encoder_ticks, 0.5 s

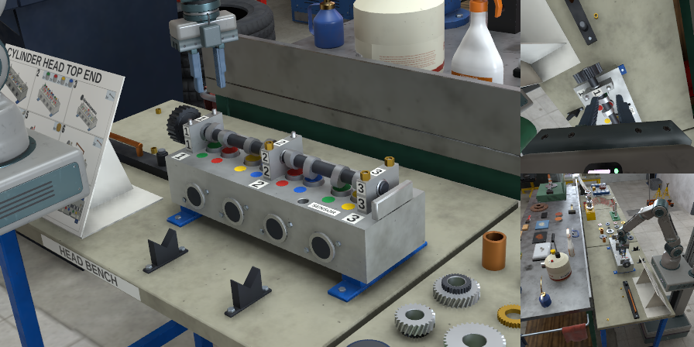R joints -4 20 -32 123 15 41 72, 429 -164 233, -1 -1 -100, 94 -35 -1, 32. Torso joints 602. Base. Camera -470 -1262 712, 61 67 -43, 71 -70 -9
2006,2280,1687,3442,2221,2517,2869,32,602,0,0,2048

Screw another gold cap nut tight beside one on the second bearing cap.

2002,2274,1838,3466,2155,2468,2516,32,602,0,0,2048
